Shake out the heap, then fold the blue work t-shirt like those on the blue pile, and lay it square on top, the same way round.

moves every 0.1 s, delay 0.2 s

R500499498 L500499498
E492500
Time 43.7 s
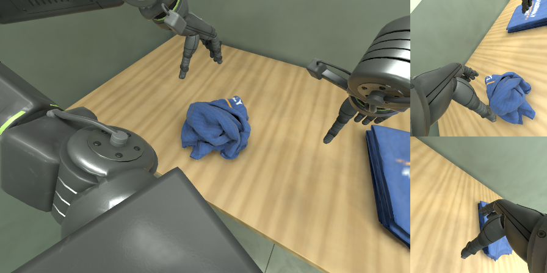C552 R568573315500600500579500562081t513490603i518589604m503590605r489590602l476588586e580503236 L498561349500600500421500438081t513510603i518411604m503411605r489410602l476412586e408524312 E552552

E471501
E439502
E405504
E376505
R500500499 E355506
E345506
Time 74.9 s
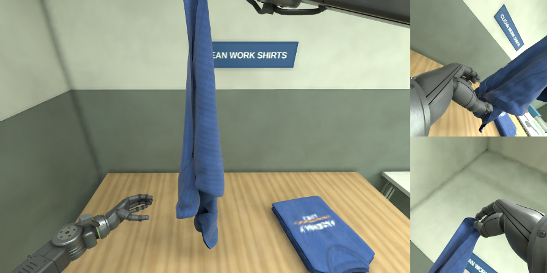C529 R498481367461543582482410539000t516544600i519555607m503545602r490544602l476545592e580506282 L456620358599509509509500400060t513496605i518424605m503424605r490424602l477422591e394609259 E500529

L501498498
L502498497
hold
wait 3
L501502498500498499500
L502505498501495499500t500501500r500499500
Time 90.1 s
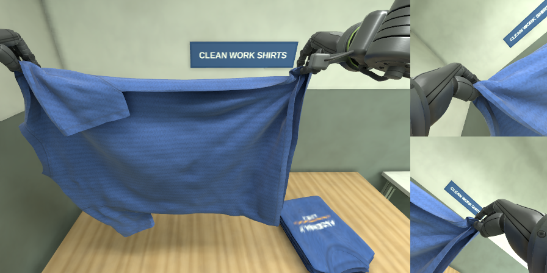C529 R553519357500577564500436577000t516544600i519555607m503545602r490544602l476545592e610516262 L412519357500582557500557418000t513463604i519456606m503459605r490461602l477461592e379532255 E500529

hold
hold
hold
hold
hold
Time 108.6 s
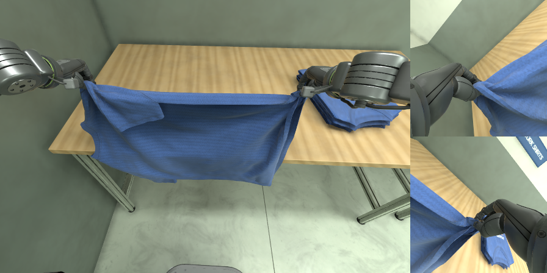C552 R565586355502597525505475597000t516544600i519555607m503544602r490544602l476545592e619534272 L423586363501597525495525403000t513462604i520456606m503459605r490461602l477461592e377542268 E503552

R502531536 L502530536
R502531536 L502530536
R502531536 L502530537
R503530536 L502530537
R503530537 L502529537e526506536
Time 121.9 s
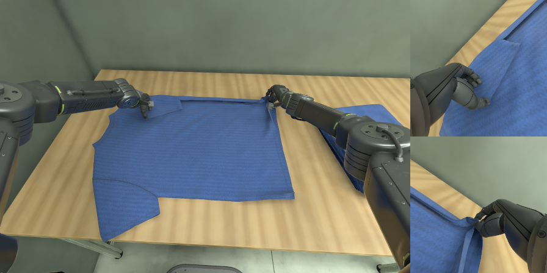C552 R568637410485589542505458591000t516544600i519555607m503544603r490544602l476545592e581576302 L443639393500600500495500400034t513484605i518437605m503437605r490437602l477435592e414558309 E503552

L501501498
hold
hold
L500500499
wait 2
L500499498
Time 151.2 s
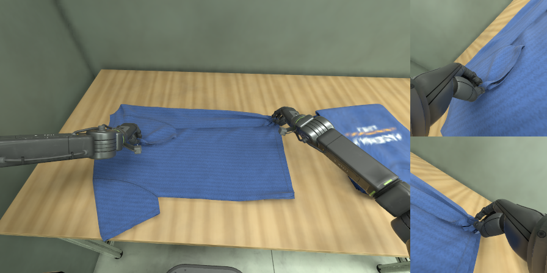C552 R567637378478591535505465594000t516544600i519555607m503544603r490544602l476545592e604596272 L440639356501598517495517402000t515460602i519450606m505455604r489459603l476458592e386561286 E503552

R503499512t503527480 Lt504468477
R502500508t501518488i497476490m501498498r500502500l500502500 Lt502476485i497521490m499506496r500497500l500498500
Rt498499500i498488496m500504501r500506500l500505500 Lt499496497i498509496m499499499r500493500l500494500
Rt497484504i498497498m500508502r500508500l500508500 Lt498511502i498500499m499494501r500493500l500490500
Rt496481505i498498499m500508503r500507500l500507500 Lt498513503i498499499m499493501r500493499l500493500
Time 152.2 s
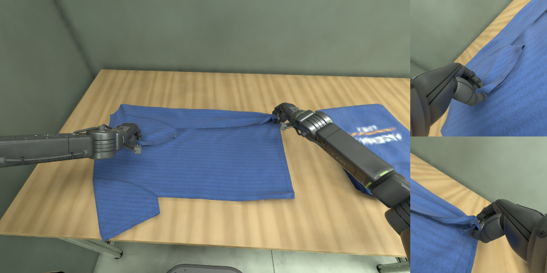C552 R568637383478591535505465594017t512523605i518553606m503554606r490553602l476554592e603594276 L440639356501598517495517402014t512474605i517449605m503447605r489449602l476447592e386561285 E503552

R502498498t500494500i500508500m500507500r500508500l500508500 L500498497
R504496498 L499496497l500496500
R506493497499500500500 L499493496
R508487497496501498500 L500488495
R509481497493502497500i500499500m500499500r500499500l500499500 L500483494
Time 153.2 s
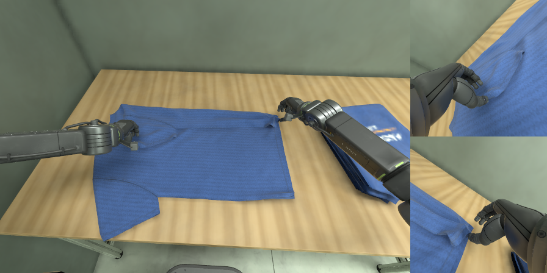C552 R572628381484596524505477597028t512519605i518560606m503560605r490559602l476561592e607587278 L440630354501599513495513401025t512480605i517441605m503442605r489441602l477440592e383556282 E503552

hold
hold
hold
hold
hold
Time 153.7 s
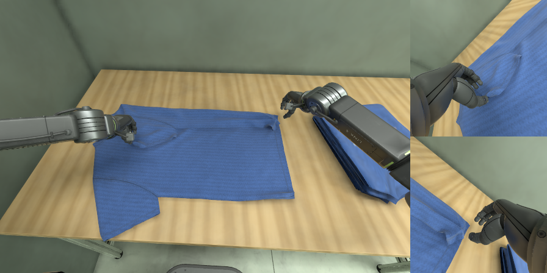C552 R572623378490599514505486599026t512520605i518559606m503559605r490559602l476561592e607584280 L440625351501600506495506400025t512480605i517441605m503442605r489441602l477440592e383553282 E503552

B499500500
B491500500
R500499498 L500499499 B476500500
B460500500
B450500500
B447500500
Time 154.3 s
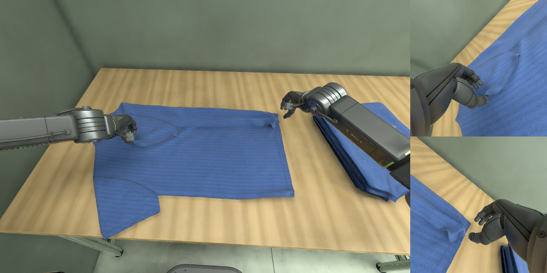C552 R572624377490599513505487599026t512520605i518559606m503559605r490559602l476561592e607583274 L440626350501600505495505400025t512480605i517441605m503442605r489441602l477440592e383552276 E503552

B452500501
B465500501
B483500500
hold
hold
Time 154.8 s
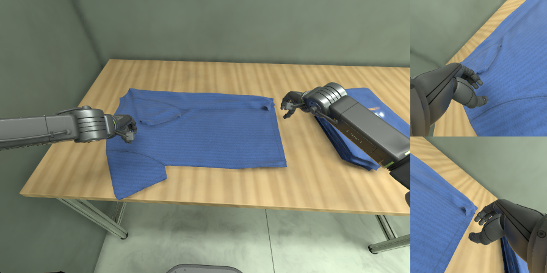C551 R572623379490598515505486599026t512520605i518559606m503559605r490559602l476561592e607584282 L440624352501600506495506400025t512480605i517441605m503442605r489441602l477440592e383553285 E503552

hold
hold
hold
hold
hold
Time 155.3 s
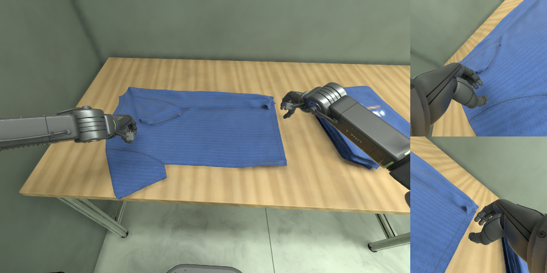C552 R572623378491599514505486599026t512520605i518559606m503559605r490559602l476561592e607584279 L440625351501600505495505400025t512480605i517441605m503442605r489441602l477440592e383553281 E503552

hold
hold
hold
R498499492t500499500i500501500m500501500r500501500l500501500 L501499494t500502500i500499500m501499500r500499500l500499500
R496499486499500499500r500502500l500502500 L501499488m501498500r500498500l500498500
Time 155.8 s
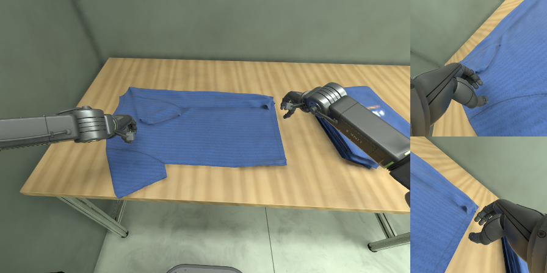C552 R572623378490599514505486599026t512520605i518559606m503559605r490559602l476561592e607584280 L440625351501600505495506400025t512480605i517441605m503442605r489441602l477440592e383553282 E503552

R493500477498500499500t500499500 L502500480499500500500i500499500
R492500470497500498500 L502500474498500500500m500499500
R490501463496500498500 L502500468
R489501460495500498500 L502501465498500500500
R488501459495500498500 L502502463498500501500
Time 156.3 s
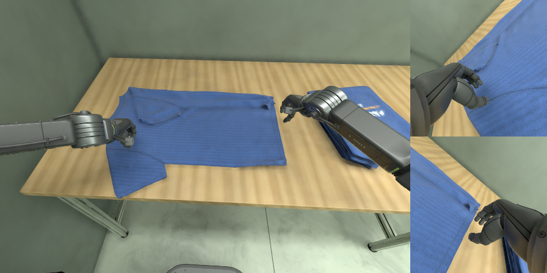C552 R570623371492599512505488599028t512519605i518560606m503560606r490561602l476562592e611584275 L441625345501600505495505400029t512481605i517440605m504440605r489439602l477438592e381554278 E503552

R488502459495500497500 L503503463497500500500
R489503459495500497500 L503503463497500500500
R489505460495500497500 L502504463497500500500
R490508461496500498500 L502507463
R490513462496500498500 L502511464e496502490
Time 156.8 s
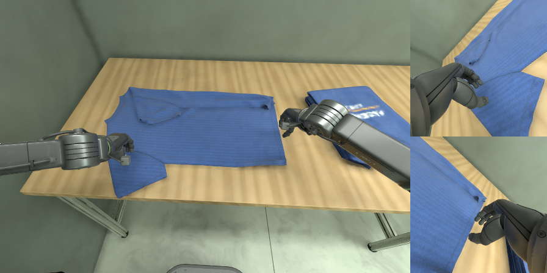C552 R565624354496600506505494600028t512519605i518560606m503560606r490561602l476562592e615583269 L442626330500600502495502400029t512481605i517440605m504440605r489439602l477438592e377555271 E503552

R492518465497500498500 L502515466e497503492
R492521469497500498500 L502516469e498506493
R495520475497500498500 L501515475
R496516481 L501513480
R497510488 L500508488
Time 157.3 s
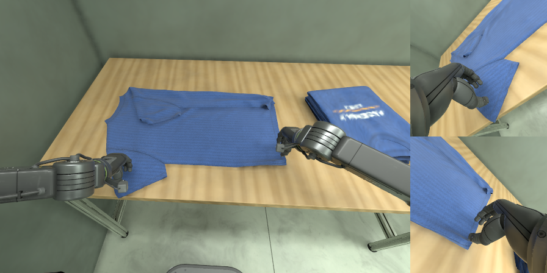C552 R561631340499600502505498600028t512519605i518560606m503560606r490561602l476562592e617584264 L443631316500600500495500400029t512481605i517440605m504440605r489439602l477438592e376558267 E503552

hold
hold
hold
hold
hold
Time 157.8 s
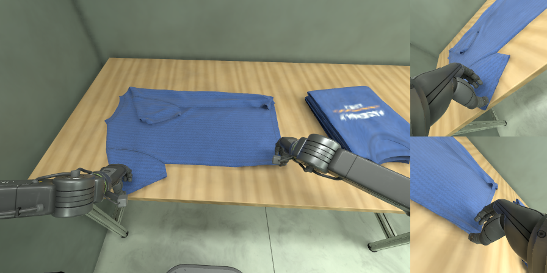C552 R560634336500600500505500600028t512519605i518560606m503560606r490561602l476562592e617585263 L443634312500600500495500400029t512481605i517440605m504440605r489439602l477438592e376558266 E503552

hold
L500500500
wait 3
L500500499
R501502499 L500502499
R501504499 L500504499
R502506499 L500506499
R502507500 L500507500
R502507500 L500507500
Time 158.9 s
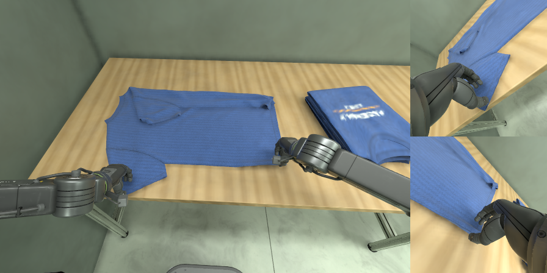C552 R561635336500600500505500600028t512519605i518560606m503560606r490561602l476562592e617585263 L442635313500600500495500400029t512481605i517440605m504440605r489439602l477438592e376559267 E503552

R501507499 L500506500
R501506499 L500506500
R501506499 L500507499
R502506499 L500507499
R502507499 L500507500
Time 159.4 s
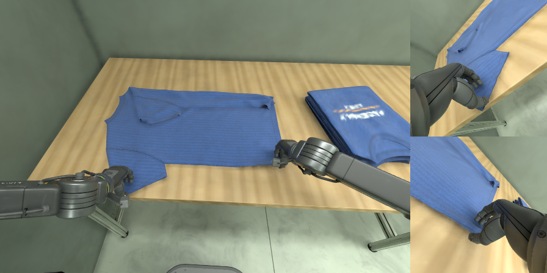C552 R561638336500600500505500600028t512519605i518560606m503560606r490561602l476562592e617586262 L442638313500600500495500400029t512481605i517440605m504440605r489439602l477438592e377560268 E503552

R502507499 L500506500
R501507499 L500506500
L500504499
hold
R500499499m500501500 L500499499
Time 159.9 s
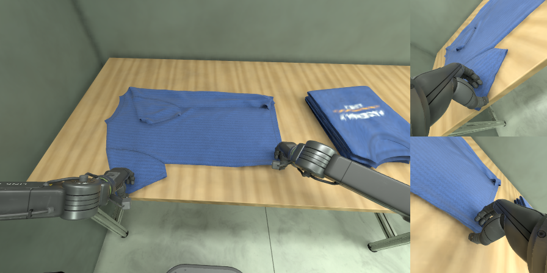C552 R562641336500600500505500600028t512519605i518560605m503560605r490561602l476562592e617587262 L442641313500600500495500400029t512481605i517440605m504440605r489439602l477438592e377561270 E503552

hold
hold
Ri500501500 Li500499500
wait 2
Lm499500501
R500501499 L500501499
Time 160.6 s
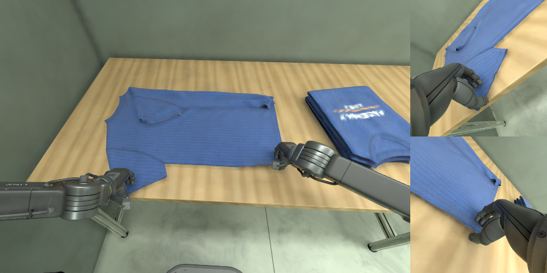C552 R562641336500600500505500600029t512519605i518560605m503560605r490561602l476562592e617587262 L442641313500600500495500400029t512481605i517440605m503440606r489439602l477438592e377561270 E503552

R500502499t500503500i500497500m500497500r500497500l500497500 Lt501497500i500503500m500503500r500503500l500503500
Rt501507499m500499500r500494500l500494500 L500502499t501490498i500504499r500506500l500506500
R500503499t500501500i500499500r500497500l500497500 Lt502478494i500510498m501506498
Rt500499500i500499500m500499500l501500500 L500502499t503472489i500514496m500508497r500504500l500504500
R500502499499500500500t500498500i500498500m500498500r500501500 Lt502483493i500510497m500506498r500503500l500503500
Lt500497500i500504500m500503500r500504500l500503500
Lt500503502i500502500m500500501l500503500
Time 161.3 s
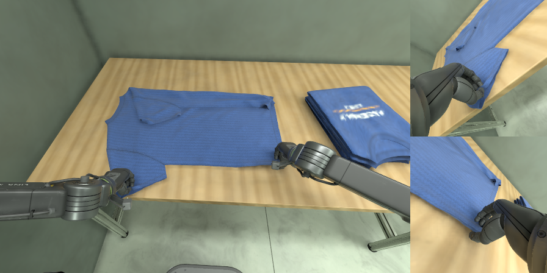C551 R562641337500600501505499600024t512521605i517558605m503558605r490557602l477559592e617587262 L442641313500600500495500400000t514460599i518449603m503448603r489446602l477444592e377561270 E503552

Ri500498500 L500501500t499506503i500500501r500503500l500503500
Rm500499501 Lm500500501r500503500l500503500
Lt499506502i500499501
Rt500503500i500496500m500497500r500497500l500497500 L500501499m500499501
Rt500506499i500496499m500498499r500494500l500493500 Lt500505501i500498501r500499500l500499500
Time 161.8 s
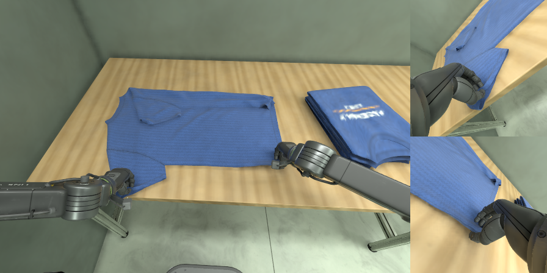C551 R562641337500600500505500600023t513521604i517557605m503557605r490557602l477559592e616587262 L442641314500600500495500400005t513466602i518450604m503449604r489451602l477449592e377561270 E503552

Rt500500501i500499500m500499500r500496500l500496500 Lt500506501i500497501m500497501r500496500l500496500
Rt500502500i500498500m500499500 Lt500507501i500496501r500494500l500495500
Rt501510497i500494498m500497499r500496500l500497500 Lt500505501l500496500
Rt502518494i500489497m500495499l500496500 Li500495501m500497501
Rt502521491i500487496m500494498r500496500l500496500 L500501500t500499501i500499501m500501501r500502500l500502500
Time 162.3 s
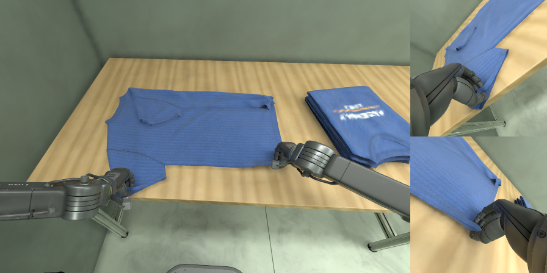C551 R562641337500600500505500600017t513524604i517554605m503554605r490553602l477555592e616587262 L442641313500600500495500400013t513473604i517449604m503448604r489447602l477445592e377561270 E503552

Rt503523488i499486495m500492498 Lt501492498i500502500m500501500r500506500l500505500
Rt502518491r500498500l500498500 Lt502478492i500509497m500504499
Rt502515493i499489496r500498500l500498500 L500501499t504470485i499515494m500508497r500505500l500504500
R501501499t502512495i500490497r500498500l500497500 Lt502480490i499511496m500506498
R501502499t501507498i501492498m500498500r500497500 Lt502486493i500510497r500502500l500502500
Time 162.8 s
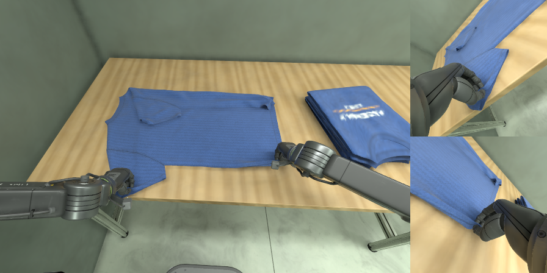C552 R562641336500600500505500600000t513537601i516548604m503548604r490547602l477549592e616587262 L443641313500600500495500400000t514463601i517451604m503451603r489451602l477449592e377561270 E503552

Rt500503499i501494498l500498500 L500501499t502490496i501508498m500501500r500502500l500502500
Rt500501500i500496499m500499500l500498500 Lt501495499i500506499m500500501l500502500
R500502499t499499501i500497500r500498500 Lt500498500i500504499r500502500l500502500
Rt499498501i500498500m500500501 Lt500500501i500503500l500502500
Rt500501500i500497499 L500502499t500497499i500505499r500502500
Rt501508497i500494498m500498499l500499500 Lt500495498m500501500
R500501498t502515494i499491497m501496499 L500502499t501488495i499509497m500503499l501501500
Rt504527486i499484493m501493497 Lt503476486i499516493m500507497
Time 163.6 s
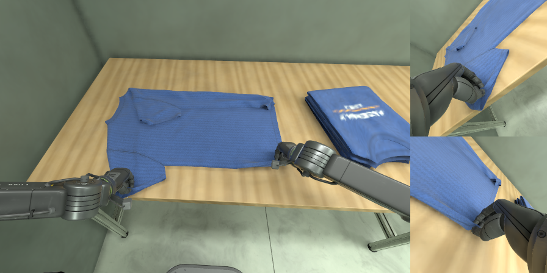C551 R562641337500600500505500600000t513534603i518547605m503547604r490544603l477545592e616587262 L442641314500600501495501400000t513464602i518452605m503453604r489456603l476454592e377561270 E503552

R500502498t505534477i499479489m501490495r500499499 L500501499t505467477i499522489m501509496
R501502499t506534476i499478488m500489494r500498499l500499500 Lt506467477m501509496r500501500l500501500
Rt506534476
Rt506533477m501489495r500498500 Lt506467477i499523489r500501500l500501500
Ri498477488l500499500 Li499524488m500509495r500502500l500502500
Rr500498500 Lt505467476
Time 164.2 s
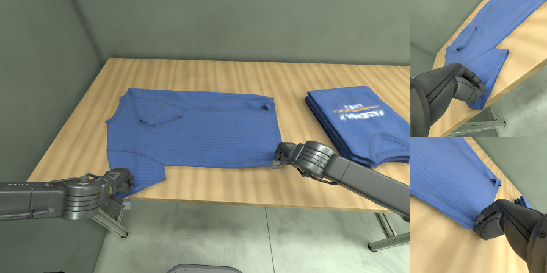C551 R562641337500600500505500600000t513538602i518547605m501546604r489543602l477544592e617587262 L442641314500600500495500400000t514462602i517452605m504455604r489457603l477455592e377561270 E503552

Rt506532477m500488494l500499500 Lm501509495
R500502499i498476487 Lt506467476i499525488
hold
Ri498475487l500499499
hold
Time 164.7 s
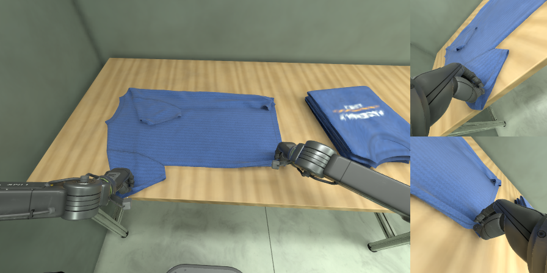C551 R562641337500600500505500600000t512539601i518547605m503546605r489541602l476543592e616587262 L443641314500600500495500400000t514462602i517451605m504456603r489458603l477457592e377561270 E503552

Rr500499500 Lt505466476m500509496
hold
Rm502487494
R500500499 L500498500i499526487r500501500l500501500
R500497499t506532477 L500492502
R500493500 L500483505m502507496r500501500e497497493
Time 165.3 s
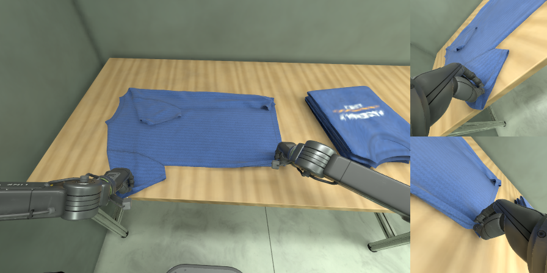C551 R562641337500600500505500600000t513538602i518547606m507547605r489540602l476542591e616587262 L442641314500600500495500400000t514461602i517451606m502459603r489459602l477457592e377561270 E503552

R501489500 L501475507500500501500t505468476i498528486l500501500
R501485501t506533477 L501470509m502507496r500501500
R501484501 L501467512l500501500
R501484503 L500466516500500500500
R501485505i497474486 L500466520t505470478
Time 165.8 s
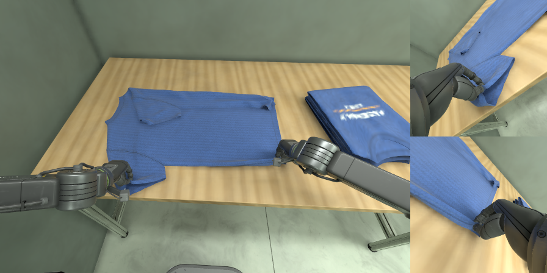C552 R562636337500600500505500600000t513538602i518547606m508547606r489540602l476542591e617585262 L443631317499600500495500400000t514457601i519449607m502460602r489460603l477459592e376558267 E503552

R501486506 L500466523
R501486507l500499500 L501466526
R501488508r500499500 L501468529r500501500l500501500
R501489509t506533476 L501471531i496530485
R501491511 L500476532t505471477
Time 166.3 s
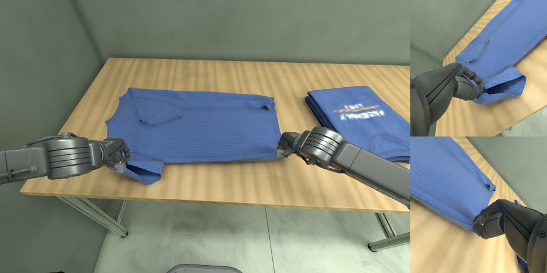C552 R562631339500600500505500600000t513539602i519547606m508547606r489540602l476541591e617583264 L443619325500600500495500400000t514456601i519449607m502460602r489461603l477459592e376555268 E503552

R501492511 L500482533m502507497
R501494511 L500489534
R501496511 L500494535e512493521
R501498512 L501497536
R501498513 L501499537
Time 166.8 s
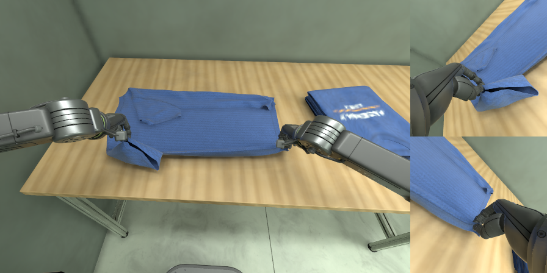C552 R563628344500600500505500600000t513539602i519547606m508547606r489539602l476541591e616583267 L443611339500600499495499400000t514456601i519449607m502461603r489461602l477460592e379552274 E503552

R501498515 L501500539i496531485
R501498515 L501500540t505470477
R500498515 L501499540
R501499514 L501499539m502507496
R501499513e496501507 L501499538e518497523
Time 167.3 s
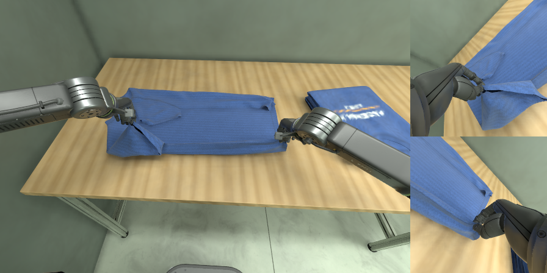C552 R563628350500600499505501600000t513539602i519547606m508547606r489539602l476541591e614584270 L443611355500600499495499400000t514456601i519449607m502461603r489461602l477460592e384550283 E503552

R501499513e493503509 L501500536
R501500512 L501503535
R500501512 L500507534
R500504511 L500513533
R501505510 L500517532
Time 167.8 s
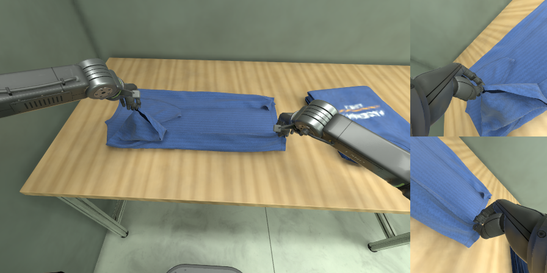C552 R563628356500600499505501600000t513539602i519547606m508547606r489539602l476541591e611584274 L444611371500600499495499400000t514456601i519449607m502461603r489461602l477460592e391550293 E503552

R501507509 L501523531
R501508509 L501526530
R501509508 L501528527
R501509507 L500528524
R500507506 L500524519
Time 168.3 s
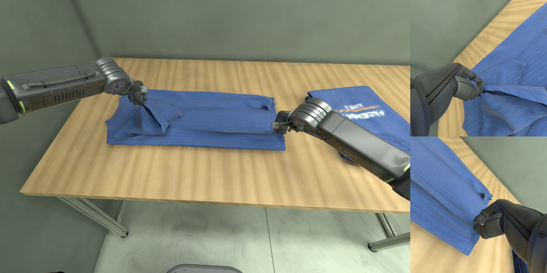C552 R564630360500600500505500600000t513539602i519547606m508547606r489539602l476541591e609585276 L444619385500600499495499400000t514456601i519449607m502461603r489461602l477460592e400554301 E503552

R500505504 L500519514
R500503502 L500512508
hold
hold
hold
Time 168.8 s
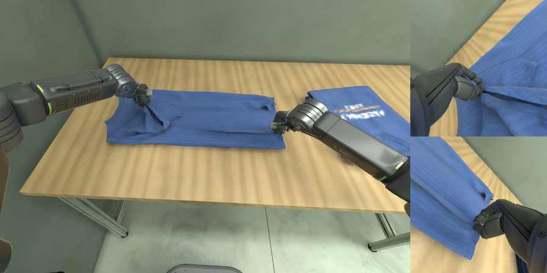C552 R564633362500600500505500600000t513539602i519547606m508547606r489539602l476541591e607586277 L444628392500600499495499400000t514456601i519449607m502461603r489461602l477460592e408559305 E503552

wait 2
R500499501 L500500502e506498504
R500499504 L500500505
R500500508 L500502510
R500501510500501500500 L500504513
R500501512 L501506516
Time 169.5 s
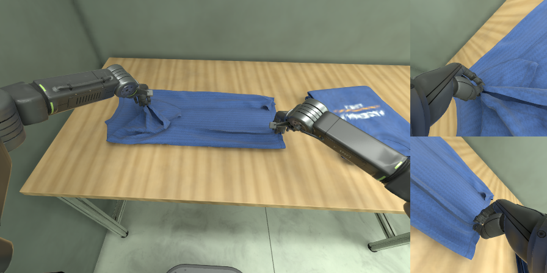C552 R564633363500600500505500600000t513539602i519547606m508547606r489539602l476541591e607587278 L444628393500600500495500400000t514456601i519449607m502461603r489461602l477460592e409559306 E503552

R500501513 L500508517
R500502513 L500509516
R501505512 L500511515501500500500
R501507511 L500512513
R500508509 L500513511
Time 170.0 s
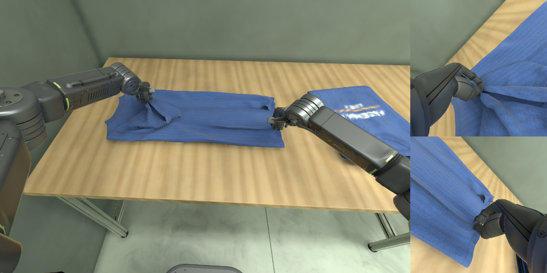C552 R564634368500600499506501600000t513539602i519547606m508547606r489539602l476541591e604587281 L444631399500600499495499400000t514456601i519449607m502461603r489461602l477460592e416563310 E503552

R500507507 L500511508
R500506505 L500509505
L500505502
hold
R500500499
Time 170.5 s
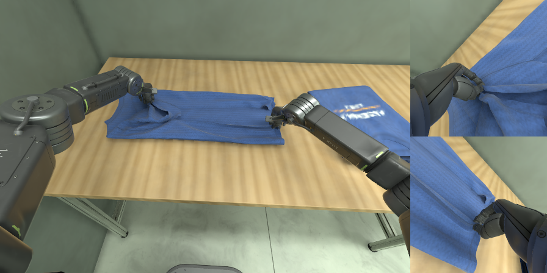C552 R564637372500600499506501600000t513539602i519547606m508547606r489539602l476541591e601588283 L444636404500600500494500400000t514456601i519449607m502461603r489461602l477460592e425568312 E503552

hold
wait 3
L500498497
hold
hold
hold
